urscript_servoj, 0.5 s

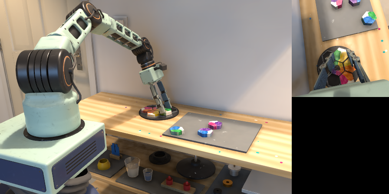R joints -22 71 -36 59 14 60 94, 669 -42 48, -3 -38 -92, -100 7 0, 48. Torso joints 406. Camera -521 -522 531, 85 41 -32, 42 -91 -5
servoj([-0.3890, 1.2366, -0.6283, 1.0247, 0.2384, 1.0506, 1.6413])
rq_move(165)
set_torso([0.406])

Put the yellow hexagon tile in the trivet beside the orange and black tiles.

servoj([-0.3862, 1.2519, -0.6249, 1.0166, 0.2408, 1.0427, 1.6458])
rq_move(182)
